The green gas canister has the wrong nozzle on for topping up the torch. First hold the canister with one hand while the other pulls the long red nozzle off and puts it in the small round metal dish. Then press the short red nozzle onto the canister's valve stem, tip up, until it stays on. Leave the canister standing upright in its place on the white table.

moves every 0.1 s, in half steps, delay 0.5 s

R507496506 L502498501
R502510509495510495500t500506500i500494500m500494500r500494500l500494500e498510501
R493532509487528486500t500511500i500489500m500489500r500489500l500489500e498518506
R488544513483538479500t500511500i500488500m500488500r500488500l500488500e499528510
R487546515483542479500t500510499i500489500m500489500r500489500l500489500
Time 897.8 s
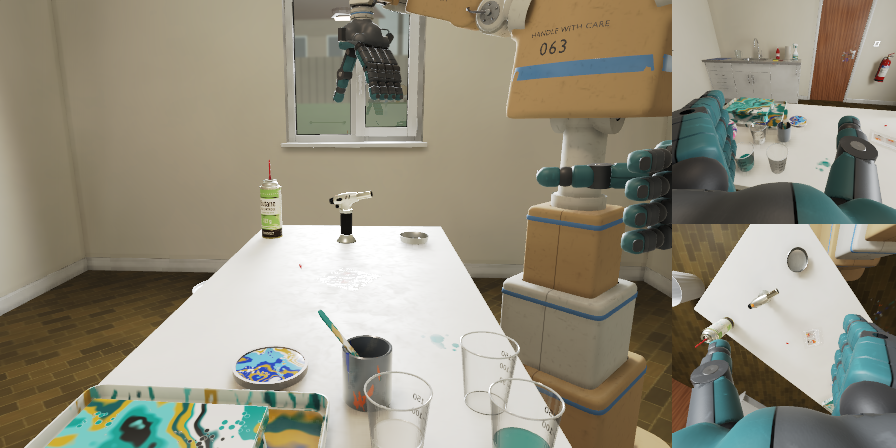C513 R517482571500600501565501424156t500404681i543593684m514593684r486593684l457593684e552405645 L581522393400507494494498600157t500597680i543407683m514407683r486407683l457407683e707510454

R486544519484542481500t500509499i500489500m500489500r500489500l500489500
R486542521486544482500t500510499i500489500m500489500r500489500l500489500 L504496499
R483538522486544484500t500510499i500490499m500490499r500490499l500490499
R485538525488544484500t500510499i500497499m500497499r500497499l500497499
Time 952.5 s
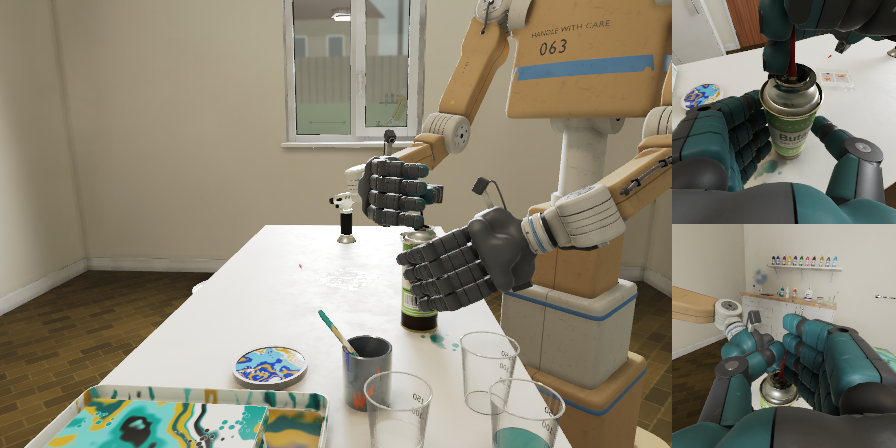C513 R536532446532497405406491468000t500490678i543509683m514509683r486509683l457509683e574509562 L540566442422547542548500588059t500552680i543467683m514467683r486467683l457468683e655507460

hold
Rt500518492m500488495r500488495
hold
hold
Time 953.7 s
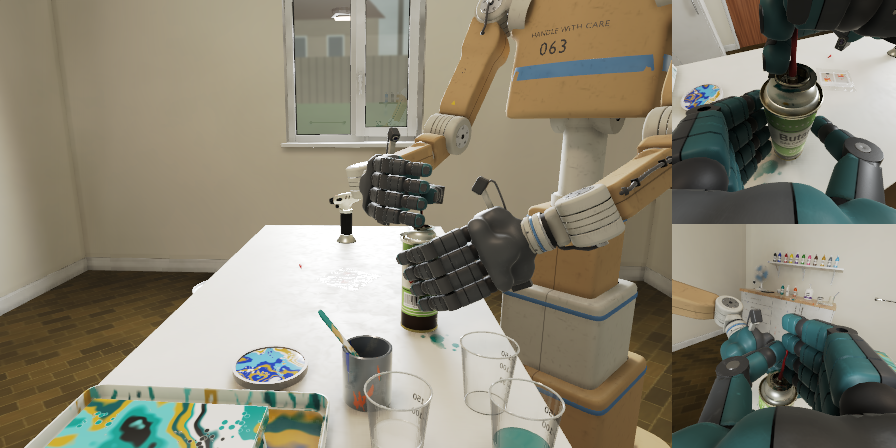C513 R536532446532498405406486468000t500490678i543508683m514508683r486508683l457508683e575510563 L540566442422547542548500588059t500552680i543468683m514467683r486468683l457468683e655507460

Rt500492501i500505500m500505500r500507500l500505500
Rt500496501r500503500
hold
Rt500499501
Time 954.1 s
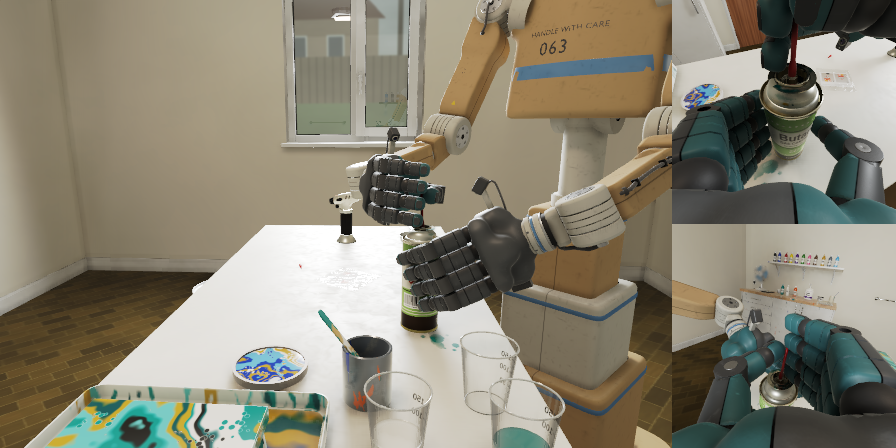C513 R536532446532498405406487468000t500487678i543512683m514512683r486512683l457512683e575510563 L540566442422547542548500588059t500552680i543468683m514467683r486468683l457468683e655507460

R502496501501498504500
R502494501505496514500
R502492501508496523500
R503492503512494530500
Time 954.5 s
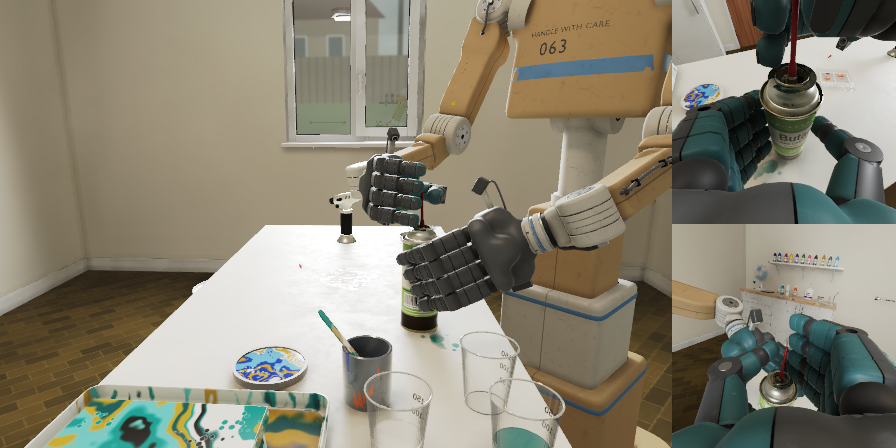C513 R536532446532498405406487468013t500479679i543518683m514518683r486518683l457518683e575510563 L540566442422547542548500588059t500552680i543468683m514467683r486468683l457468683e655507460

R503494503514494533500
R504492501513494535500
R504492501513492535500
R504492501513492535500
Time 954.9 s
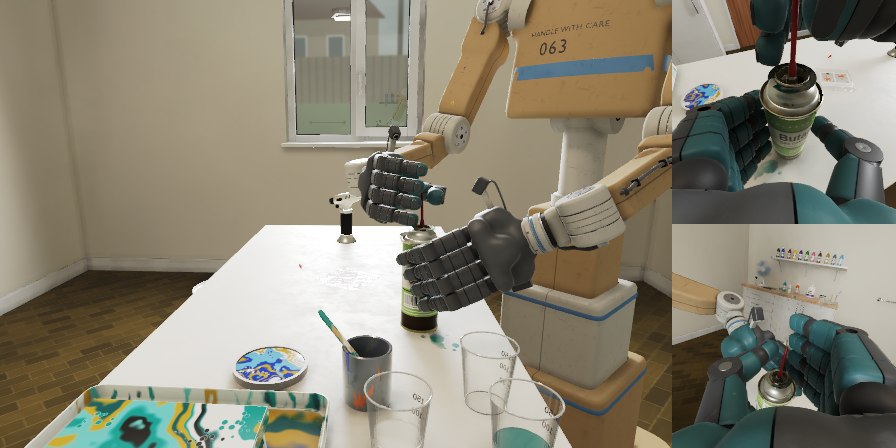C513 R536532446534503406408481466014t500478680i543518683m514518683r486518683l457518683e574510563 L540566442422547542548500588059t500552680i543468683m514467683r486468683l457468683e655507460

R504492501515492535500
R504492501515492535500
R504492499512494532500
R504494499510494530500
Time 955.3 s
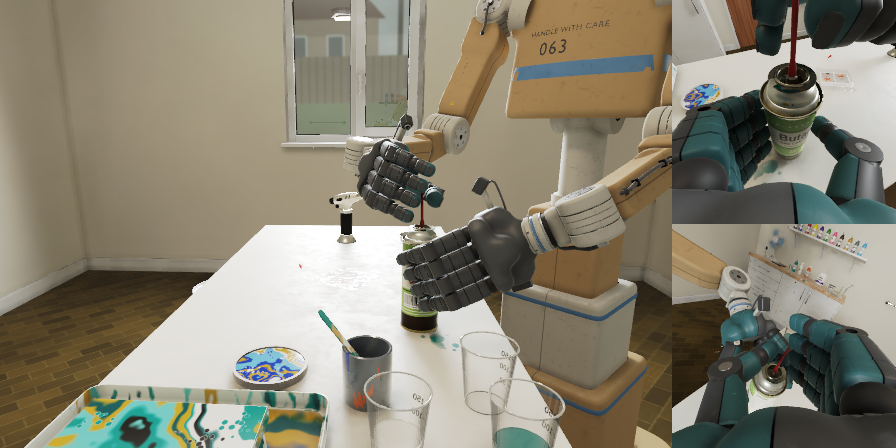C513 R536531447535521409416463460014t500478680i543518683m514518683r486518683l457518683e574510564 L540566442422547542548500588059t500552680i543468683m514467683r486468683l457468683e655507460

R506496502508494523500
R504494501506496516500
R504496501504498509500
R502496501
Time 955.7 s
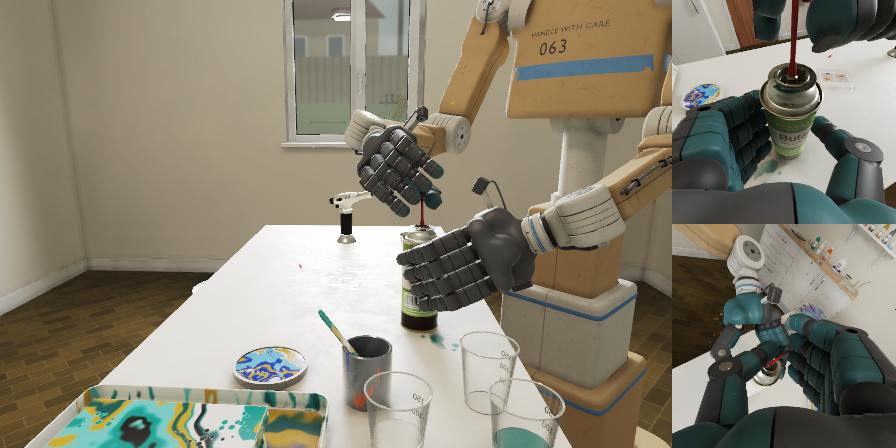C513 R537531447532539414431447450014t500478680i543518683m514518683r486518683l457518683e574510563 L540566442422547542548500588059t500552680i543468683m514467683r486468683l457468683e655507460

hold
hold
Rt500505500i500496500m500496500r500496500l500496500
R502496501
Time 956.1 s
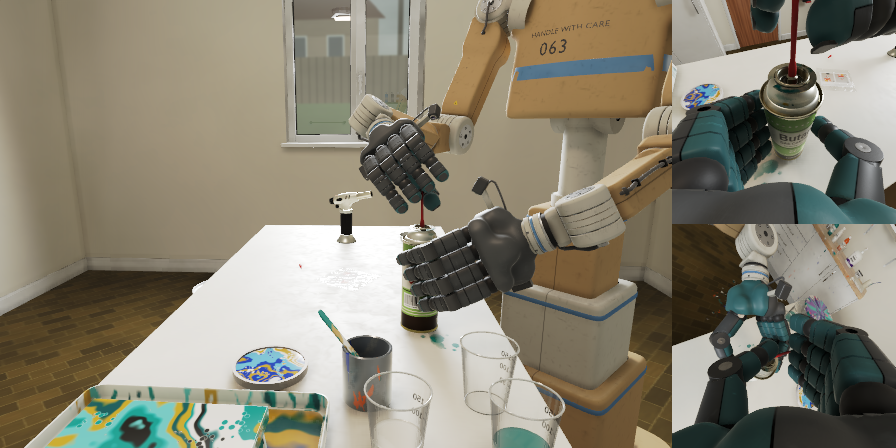C513 R537531447528549417442440445014t500478680i543518683m514518683r486518683l457518683e576510561 L540566442422547542548500588059t500552680i543468683m514467683r486468683l457468683e655507460

Ri500496500m500496500r500496500l500496500
Rt500505500i500496500m500496500r500496500l500496500
Rt500505500i500496500m500496500r500496500l500496500
Ri500496500m500496500r500496500l500496500
Rt500505500i500496500m500496500r500496500l500496500
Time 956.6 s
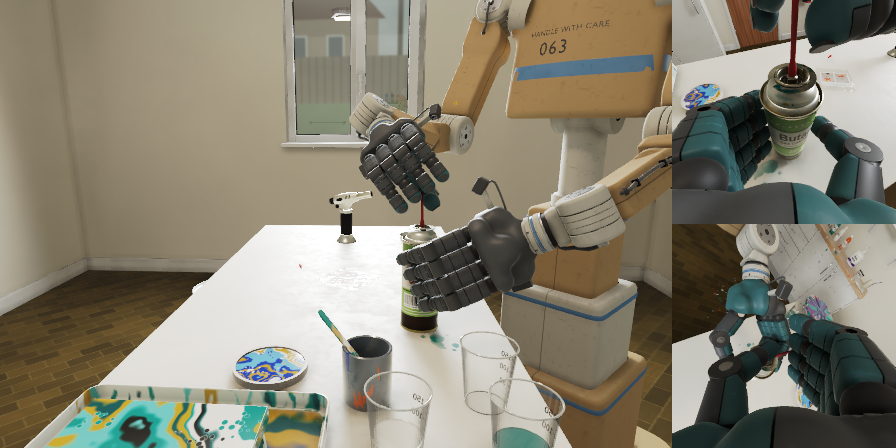C513 R537531447528549417442440445011t500480680i543517683m514517683r486517683l457517683e576510561 L540566442422547542548500588059t500552680i543468683m514467683r486468683l457468683e655507460

Rt500501500i500501500m500501500r500501500l500501500
Rt500508496i500498499m500498499r500498499l500498499
Rt500514493i500495498m500495498r500495498l500495498
Rt500517492i500493497m500493497r500493497l500493497
R502496501t500511495i500495498m500495498l500495498
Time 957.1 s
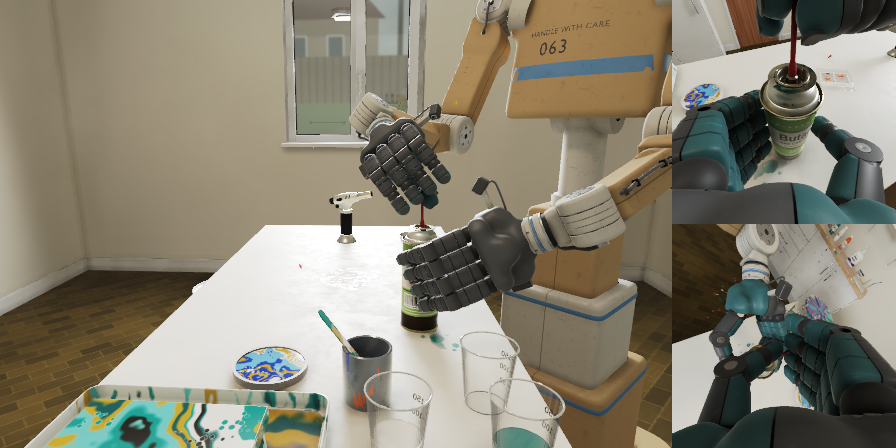C513 R537531446528549417442440445000t500486680i543511683m514511683r486511683l457511683e576510561 L540566442422547542548500588059t500552680i543468683m514467683r486468683l457468683e655507460

hold
hold
Rt500511495i500495498m500495498r500494498l500495498
hold
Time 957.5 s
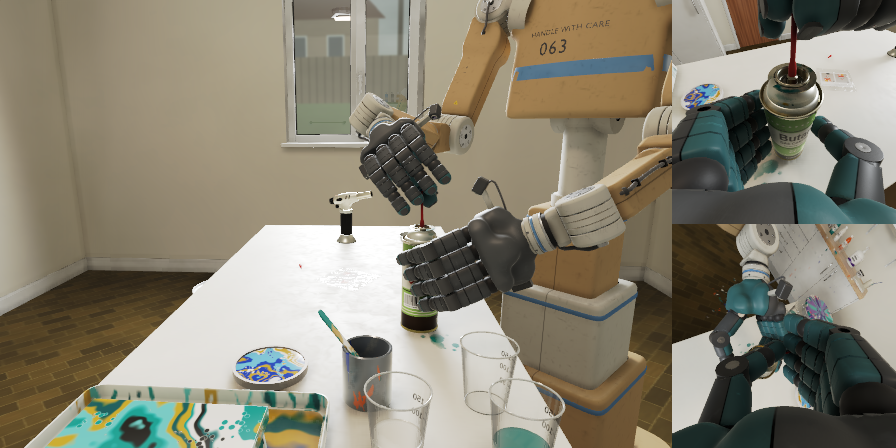C513 R537531446528549417442440445000t500490679i543509683m514509683r486509683l457509683e576510561 L540566442422547542548500588059t500552680i543468683m514467683r486468683l457468683e655507460

hold
Rt500512494i500494498m500494498r500493497
Rt500513494l500494498
hold
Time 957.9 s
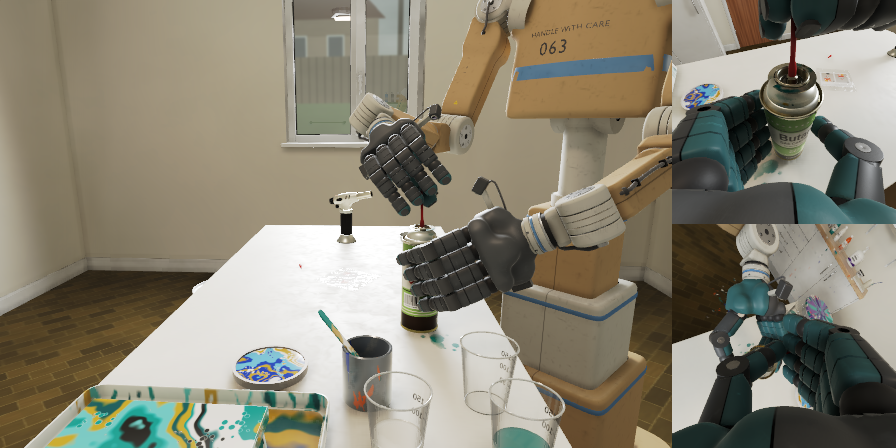C513 R537531446528549417442440445000t500490678i543509683m514509683r486509683l457509683e576510561 L540566442422547542548500588059t500552680i543468683m514467683r486468683l457468683e655507460

R501494502t500514494r500493497
Rt500514493i500494497m500494497
R502492501t500515493i500493497r500492497l500493497
Rm500493497
Rt500516492
R501492502t500518491i500492497m500492497r500491496l500492497
Rt500520489i500491496m500491496r500490495l500491496
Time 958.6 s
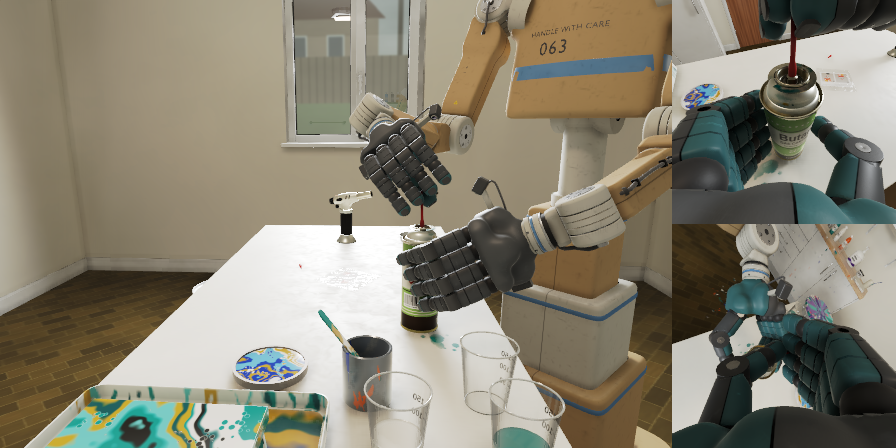C513 R537531446528549417442440445000t500490678i543509683m514509683r486509683l457509683e576510561 L540566442422547542548500588059t500552680i543468683m514467683r486468683l457468683e655507460

hold
hold
R503490503
hold
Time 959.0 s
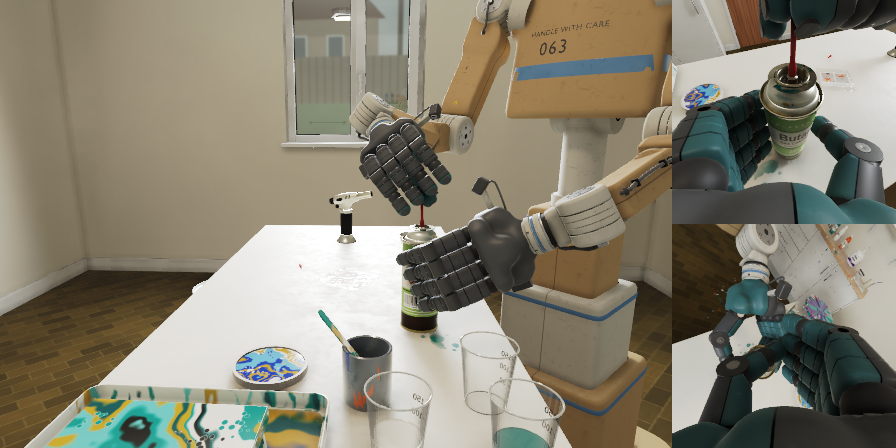C513 R537531446528549417442440445000t500490679i543508682m514508682r486508683l457508682e576510561 L540566441422547542548500588059t500552680i543468683m514467683r486468683l457468683e655507460

R502488501
R502488501
R501488502
R501488502
R501486502
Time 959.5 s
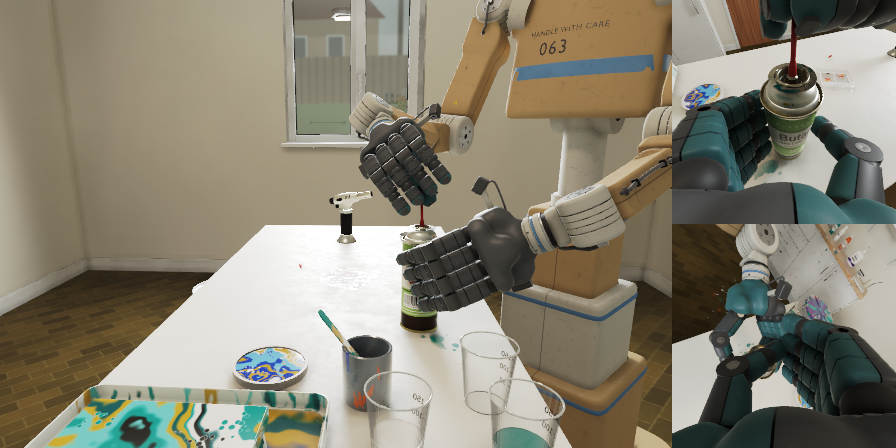C513 R537530446528549417442440445000t500490678i543508682m514508682r486508682l457508682e576510561 L540566441422547542548500588059t500552680i543468683m514467683r486468683l457468683e655507460

hold
hold
hold
hold
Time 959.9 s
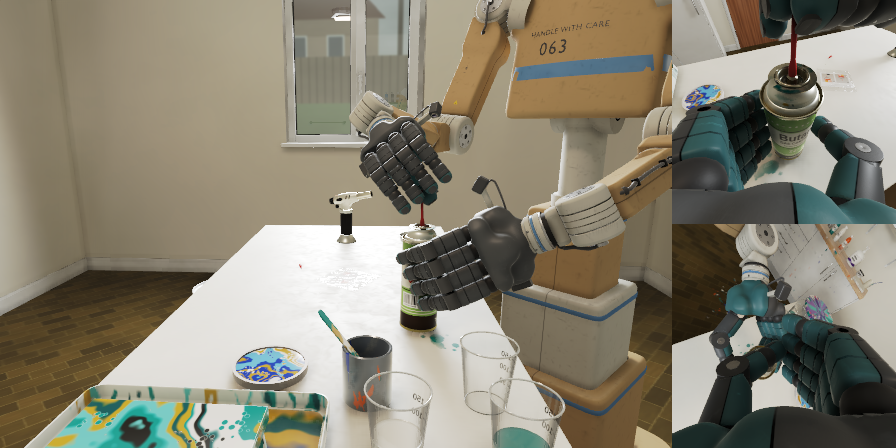C513 R537530446528549417442440445000t500490678i543508682m514508682r486508682l457508682e576510561 L540565441422546542548500588059t500552680i543468683m514467683r486468683l457468683e656507460

hold
hold
hold
hold
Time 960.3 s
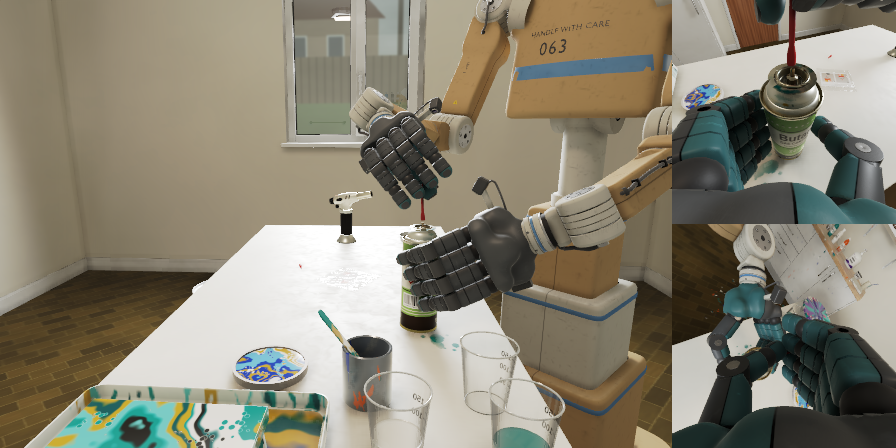C513 R537528446528549417442440445000t500491678i543508682m514508682r486508682l457508682e576510561 L540566441422546542548500588059t500552680i543468683m514467683r486468683l457468683e655507460

R503498503t500519491r500489495
hold
hold
hold
R502478507
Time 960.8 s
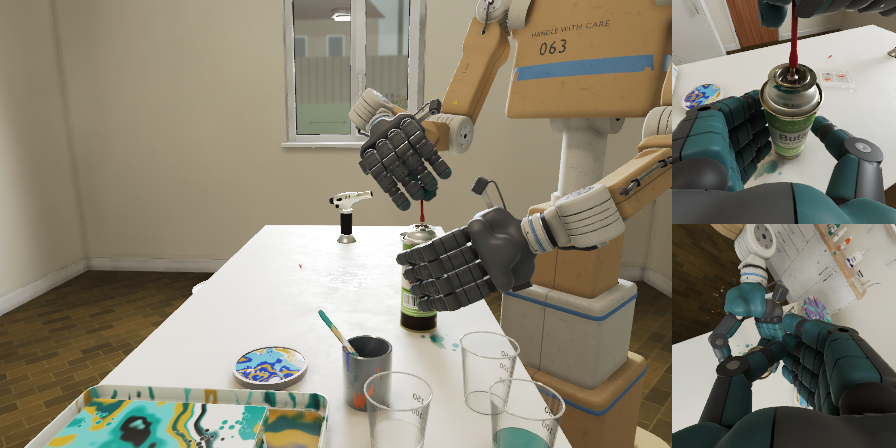C513 R537528446528549417442440445000t500491678i543508682m514508682r486508682l457508682e576510561 L540566441422547542548500588059t500552680i543468683m514467683r486468683l457468683e655507460

R503462519504502501500
R506472552507502504500
R509496581510504507500
R509510602512504510500
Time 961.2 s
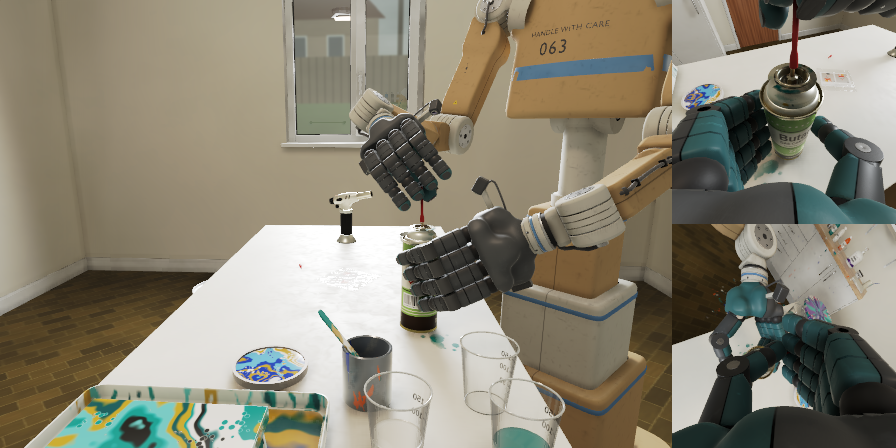C513 R537528446528549417442440445000t500491678i543508682m514508682r486508682l457508682e576510561 L540566441422547542548500588059t500552680i543468683m514467683r486468683l457468683e655507460

R511512609514504510500
R511514611514504510500
R511516611516504511500
R511516611516504511500
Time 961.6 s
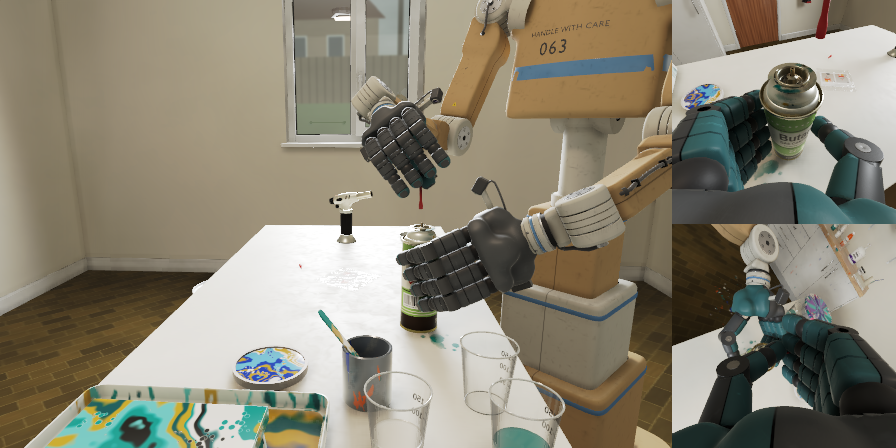C513 R538524454525553419442441444000t500491678i543508682m514508682r486508682l457508682e576511564 L540566441422546542548500588059t500552680i543468683m514467683r486468683l457468683e655507460

R511514611516504509500
R510514613516504509500
R510516613516504511500
R513518611514504510500
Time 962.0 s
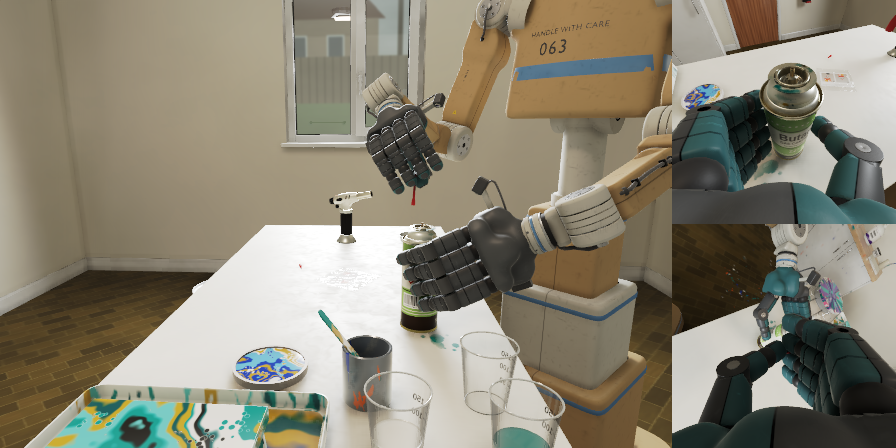C513 R539527477518562424445442440000t500491678i543508682m514508682r486508682l457508682e581516582 L540566442422547542548500588059t500552680i543468683m514467683r486468683l457468683e655507460

R518520609514504508500
R522524608516504509500
R525528604516504511500t500518491r500488494
R528530603516504511500
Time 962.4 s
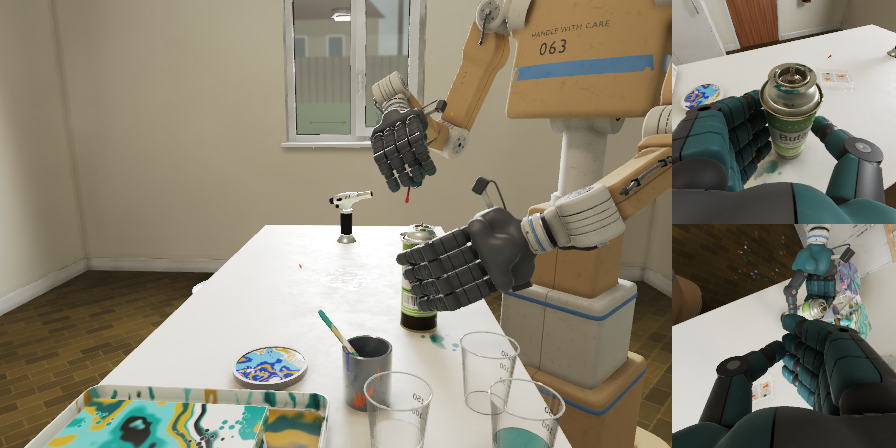C513 R541530501509571431446445436000t500491678i543508682m514508682r486508682l457508682e584515603 L540566442422547542548500588059t500552680i543468683m514467683r486468683l457468683e655507460

R530532602514504510500
R530532602514504510500
R530532602514506510500
R530532602516506511500
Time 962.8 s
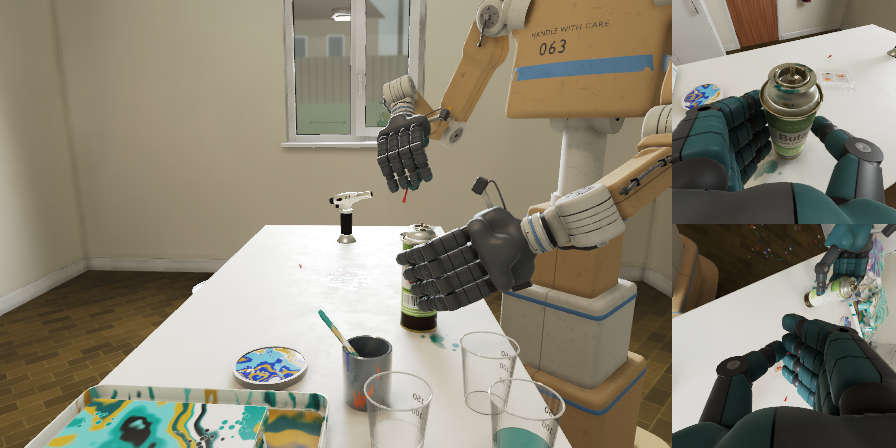C513 R544536525502579439448448432000t500491678i543508682m514508682r486508682l457508682e588507628 L540566442422547542548500588059t500552680i543468683m514467683r486468683l457468683e655507460

R530532602516504511500
R531532600514504510500
R531534600514506510500
R528534595514506508500
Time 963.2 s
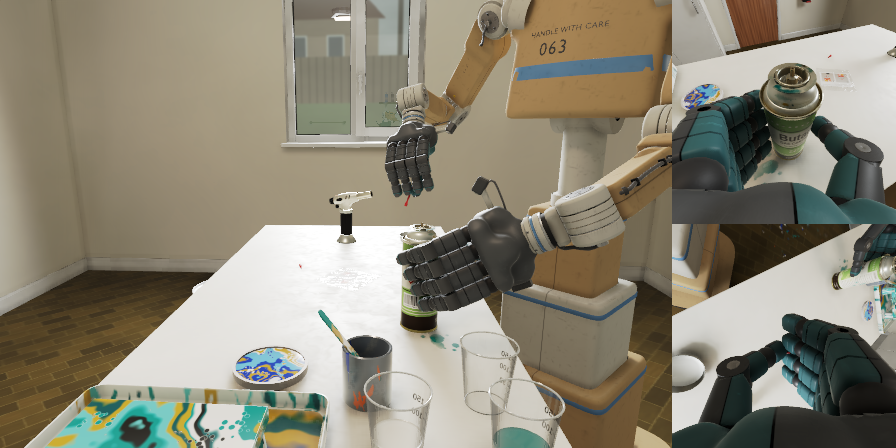C513 R550543547494585447450451429000t500491678i543508682m514508682r486508682l457508682e597493650 L540566442422547542548500588059t500552680i543468683m514467683r486468683l457468683e655506460

R525538584512504508500
R518546561509502507500
R514552541
R508552523
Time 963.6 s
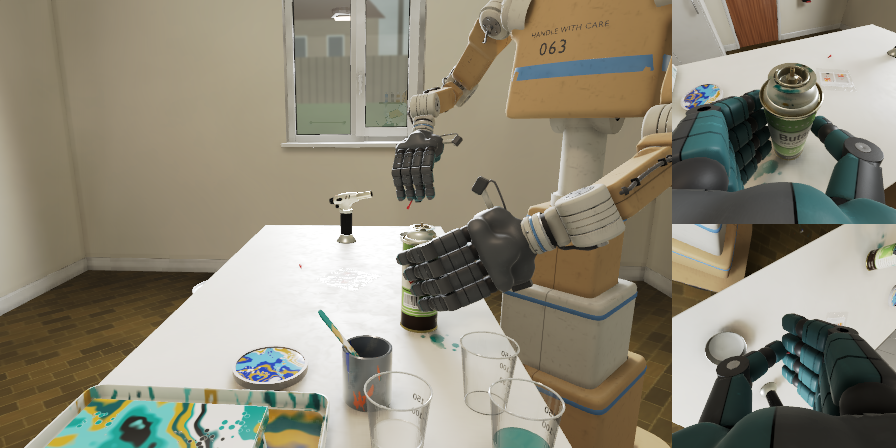C513 R556551570485589456450455426000t500491678i543508682m514508682r486508682l457508682e607474666 L540566442422547542548500588059t500552680i543468683m514467683r486468683l457468683e655506460

R506544514
R504524507
R503506503
hold
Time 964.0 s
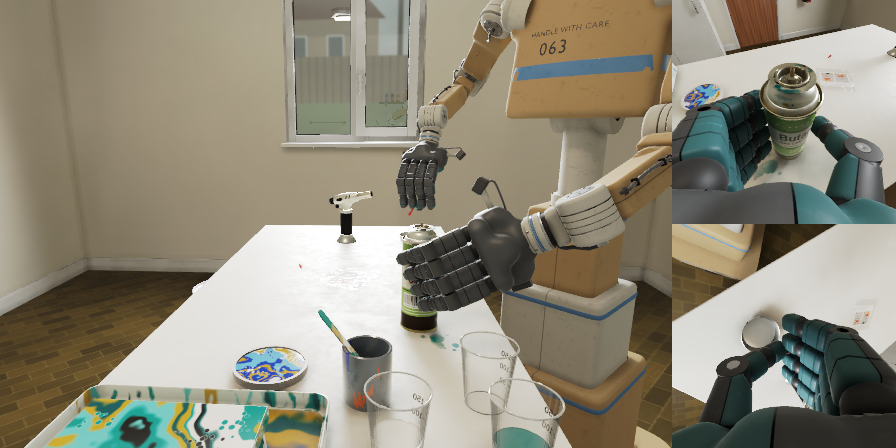C513 R560561586480591463451458424000t500491678i543508682m514508682r486508682l457508682e618466670 L540566442422547542548500588059t500552680i543468683m514467683r486468683l457468683e655506459

hold
hold
Rr500487493
hold
